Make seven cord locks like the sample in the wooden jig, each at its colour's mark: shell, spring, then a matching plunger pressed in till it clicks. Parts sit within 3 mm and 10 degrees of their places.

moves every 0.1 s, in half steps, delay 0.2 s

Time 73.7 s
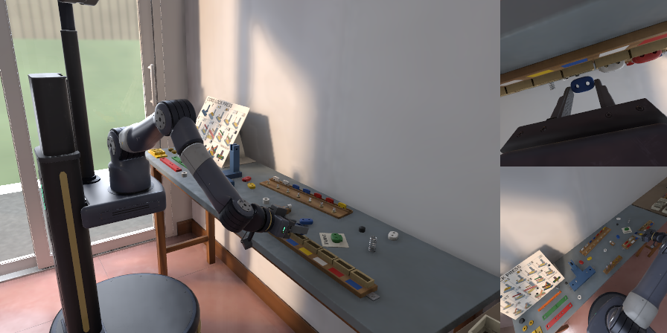C518 R540625495577539550445501583042e450552516

R499508502
R499516502501500498500
R499516502
R499512502
R499510502
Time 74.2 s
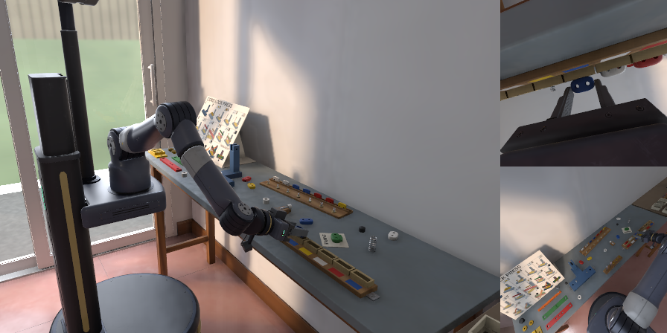C518 R540627496577539551445501583042e450553516

R499504502501500498510
R499500502501500498506
hold
hold
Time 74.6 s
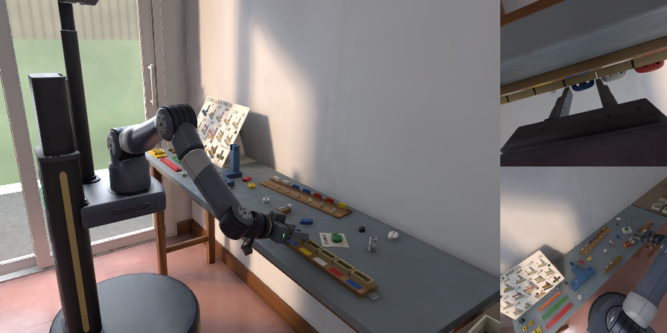C518 R540629496577538551445501583052e450555515

hold
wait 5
R499482502
R499462502
R499434502
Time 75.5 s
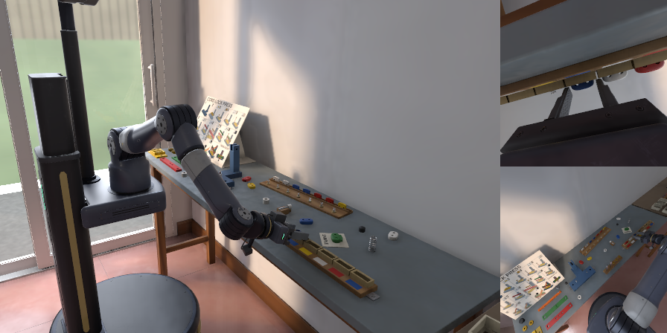C518 R540629496577538551445501583048e450555515

R499414502
R499422502
R499446502
R499472502
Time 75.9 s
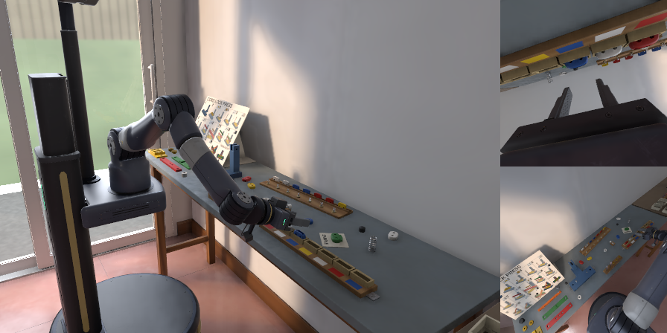C518 R540616496577538551445501584048e448547518

hold
hold
hold
B500498500
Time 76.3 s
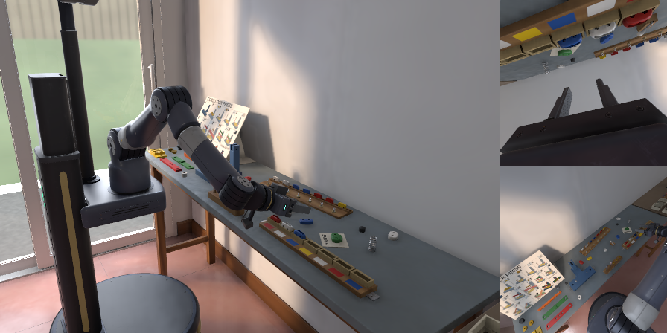C518 R540609496577538551445501583048e447543519

B500490500
B500479500
B500468500
B500459500
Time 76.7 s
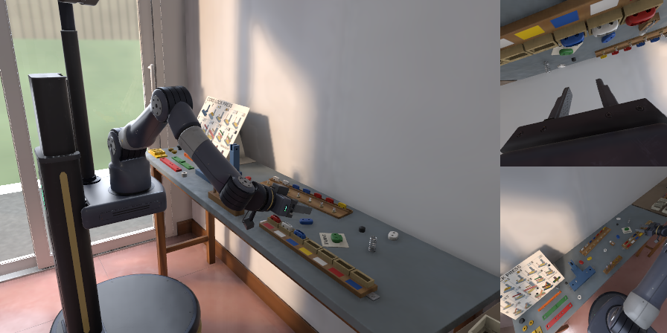C518 R541609494577538551445501583048e448543518

B501451500
B501444499
B501439499
B501435500
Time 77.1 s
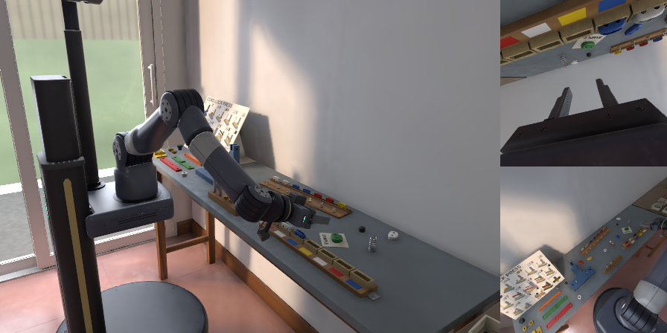C518 R552609478577538551445501584048e457543504

B501434500
B500435500
B500436500
B501441500
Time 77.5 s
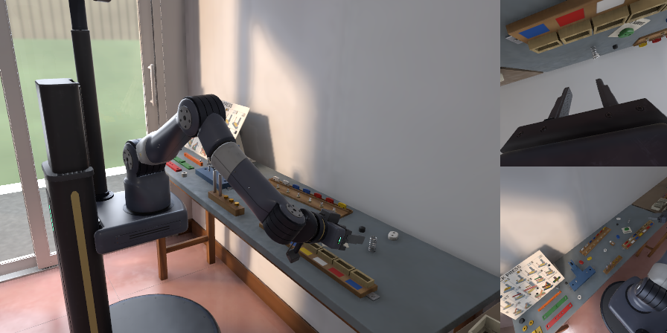C518 R568609454577538551445501584048e473543481

B501446499
B500453499
B500462500
B501472500
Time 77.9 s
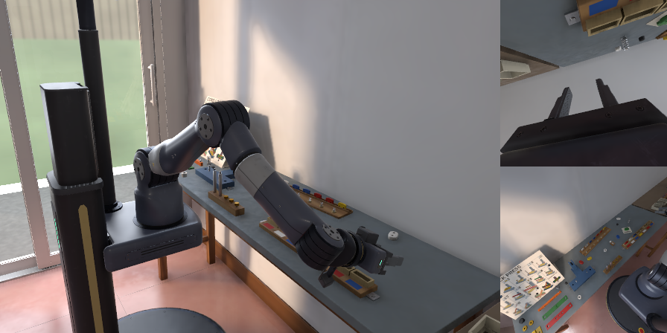C518 R582609433578538551445501584048e487543459

B501482500
hold
hold
hold
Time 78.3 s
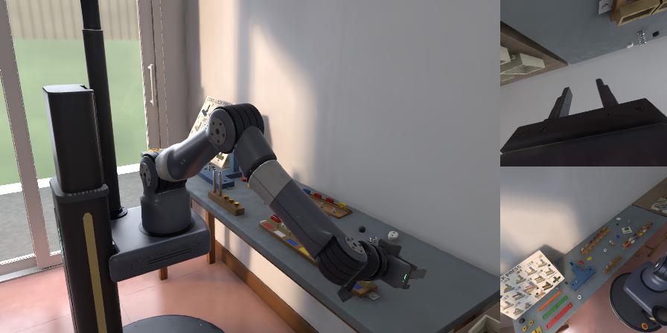C518 R588609423577538551445501584048e494543448

hold
hold
R488502534495494506511
R474504570488488516500
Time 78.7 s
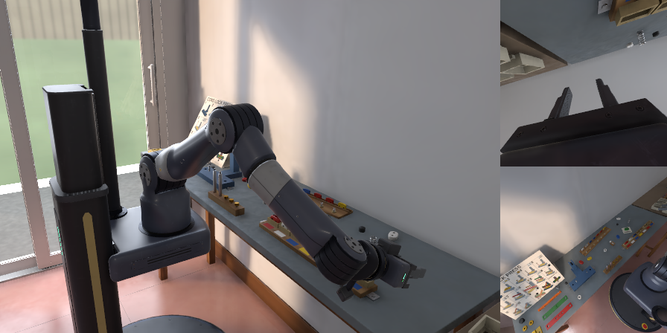C518 R588609424578538551445501584048e494543448

R466506597481484524500
R460510609477480529500
R456512617474476530500
R456512617472474531500
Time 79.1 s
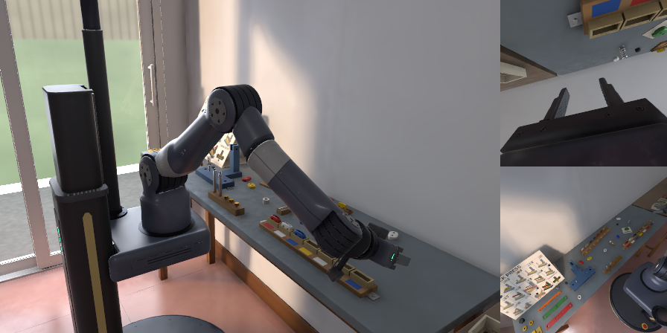C518 R582611440567553553438501578059e494534455

R456512617469472531500
R456512617466472532500
R455512618463472531500
R456512617459470529500
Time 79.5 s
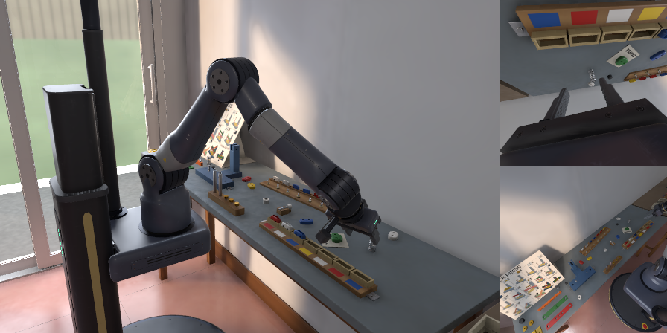C518 R573614465541577548423501564059e492521472

R456514617455470527500
R457514615455470524500
R457514615451466523500
R457516615447466521500
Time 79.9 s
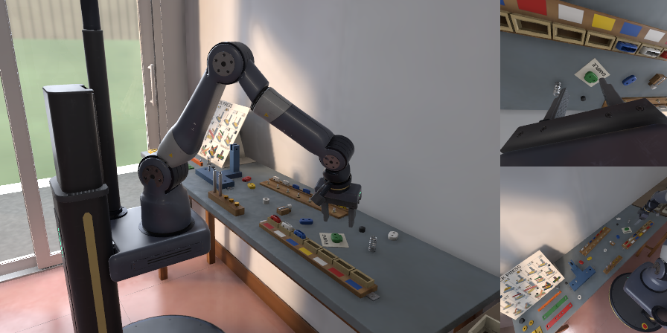C518 R564617491515595527411501546059e490513491

R458520613442466518500
R459522611439464515500
R466522592441464511500
R474522572445468507500
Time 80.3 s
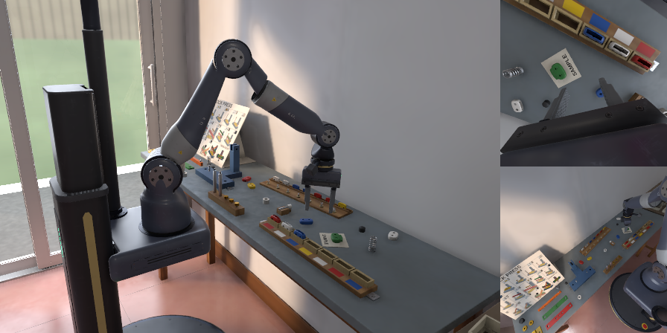C518 R555621516498599487402501521059e490511511

R483522539463478502500
R493522514481488502500
R497512501
R498504499
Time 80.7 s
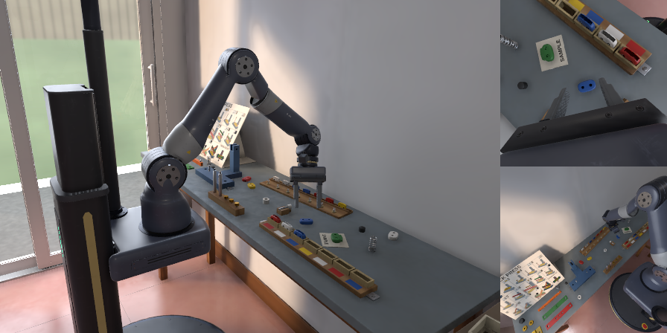C518 R550626529500589454400501501059e493517530

R499500497501500498500
hold
hold
hold
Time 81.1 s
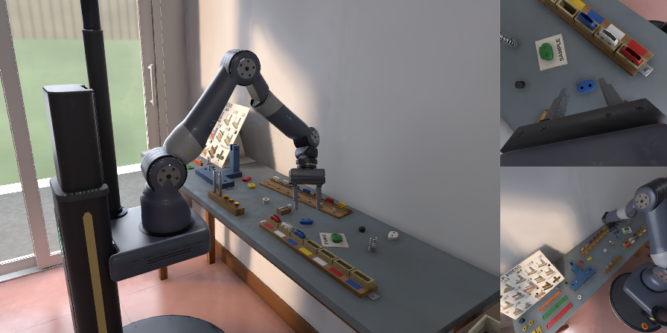C518 R550628529501588453400501500059e494518531

hold
hold
R499500497
hold
R499500497
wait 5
R499514502
R498528504
R498534504499498502500
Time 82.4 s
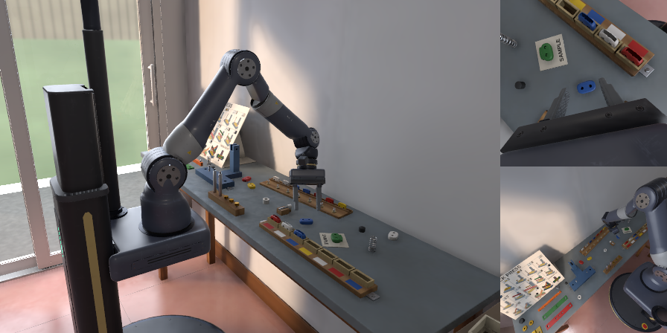C518 R550628529501588453400501500059e495518531

R498532504
R498526504
R498518504
R499510502
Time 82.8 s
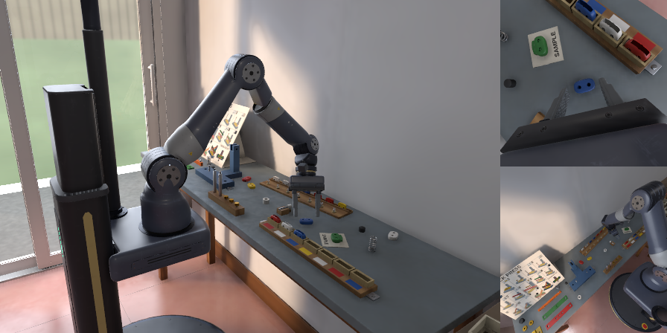C518 R550635530500588452400500499059e498522533

R500506500
hold
hold
R498498499500500500480
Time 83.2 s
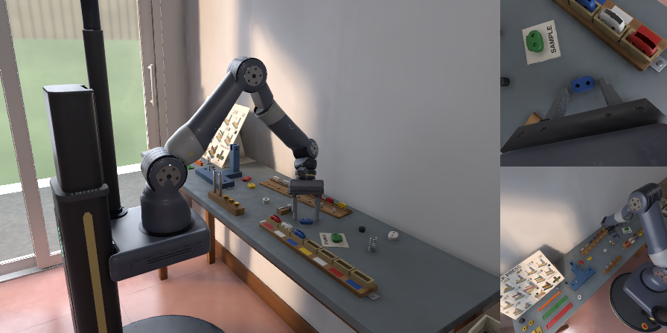C518 R550638530500588452400500499059e499523534

hold
hold
hold
hold
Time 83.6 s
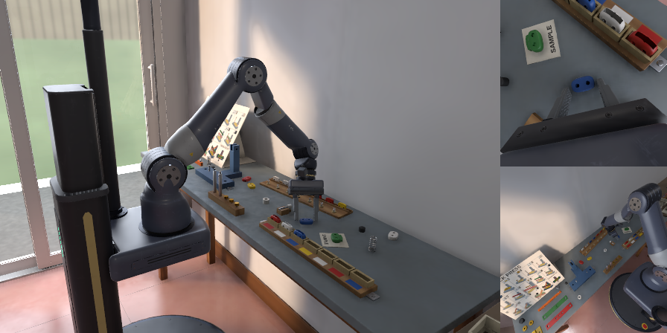C518 R550638530500588452400500499047e499523534

hold
R498482499
R501466494505502498500
R510462462529518496500
R518468427553534497500
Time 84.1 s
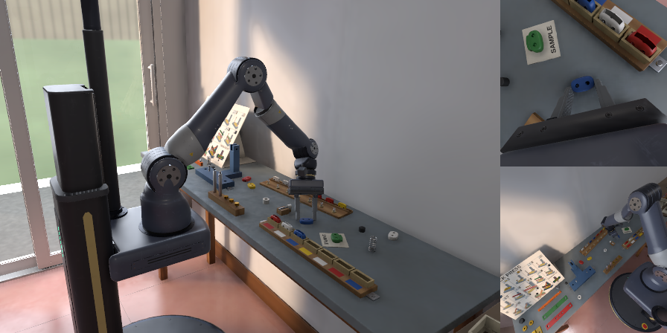C518 R550636530500588452400500499042e499523534

R526472397562540492500
R531476384560540487500
R531480379555538483500
R531482377552536481500
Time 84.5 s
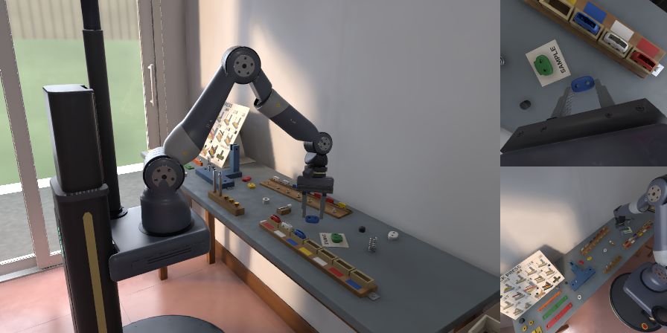C518 R553629516497599483402500520042e495515516

R531484377549534477500
R532486380548534475500
R532488380545536471500
R533488378545536467500
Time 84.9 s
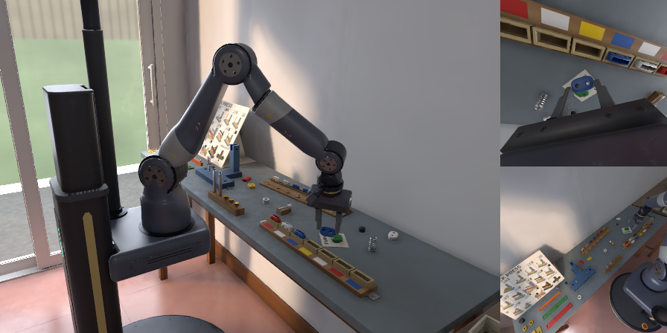C518 R560626490512597522411500546042e492514493

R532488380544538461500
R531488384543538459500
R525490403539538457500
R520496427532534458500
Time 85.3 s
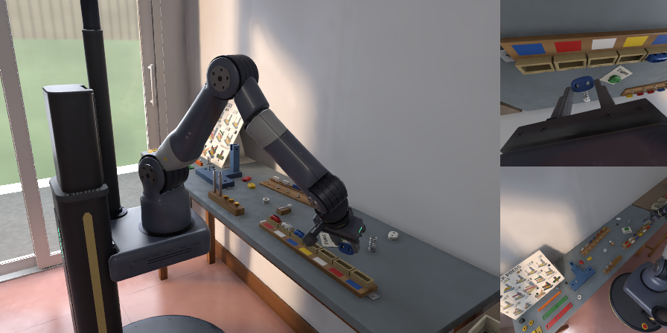C518 R568623463543578546427500568042e492520472

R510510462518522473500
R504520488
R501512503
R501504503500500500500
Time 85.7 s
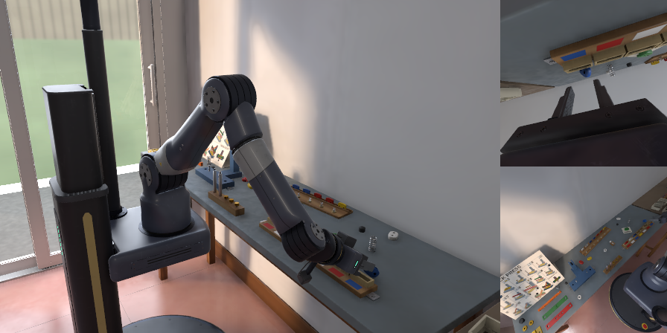C518 R572623446572550548445501583039e491529457

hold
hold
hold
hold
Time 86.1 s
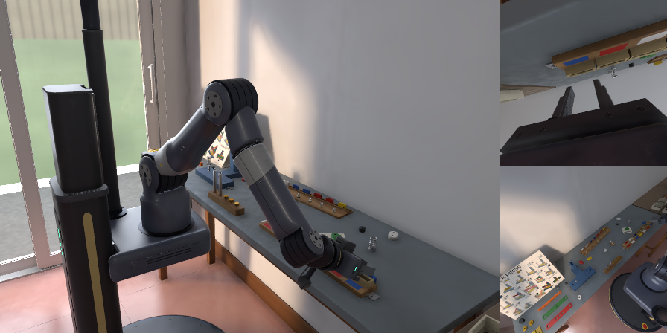C518 R572625446573550547445501584039e492531456

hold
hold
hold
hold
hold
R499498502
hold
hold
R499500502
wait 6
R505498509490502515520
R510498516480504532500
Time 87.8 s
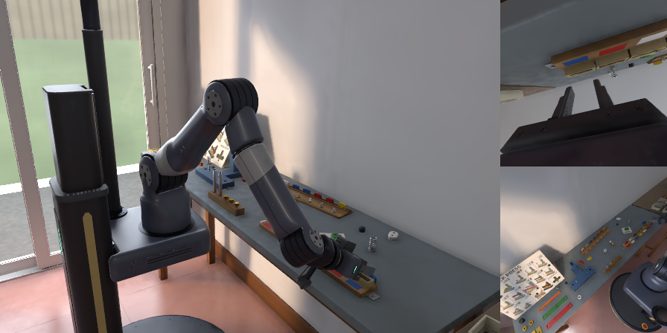C518 R572625446573550547445501584039e492531456

R513498520473504542500
R511498519471504546500
R510498516471506546500
R511498514473506545500
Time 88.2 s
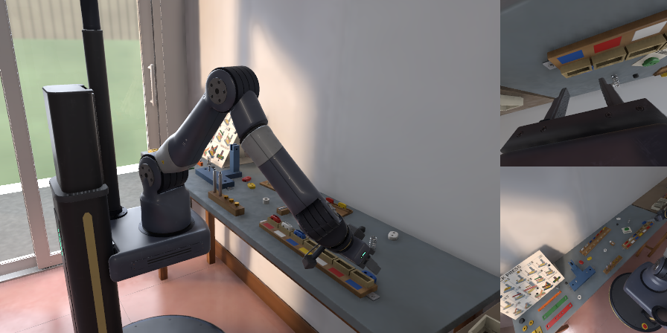C518 R574625450559572536447500585059e492525465

R511502514473506547500
R509504513471506550500
R507506512470506552500
R505508507472506548500
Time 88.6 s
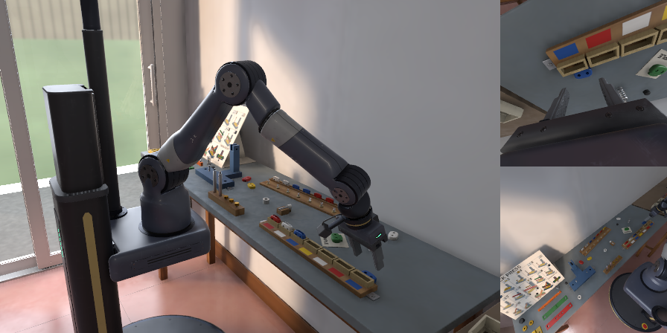C518 R577625453530594517451500587059e497523475

R501512503482504531500
R499516502492502516500
R497510501
R497504501499500502500
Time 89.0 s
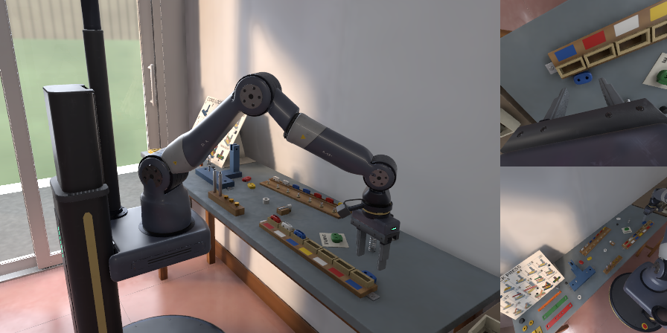C518 R578627454502600500454501589059e507530481

hold
hold
R500498500
hold
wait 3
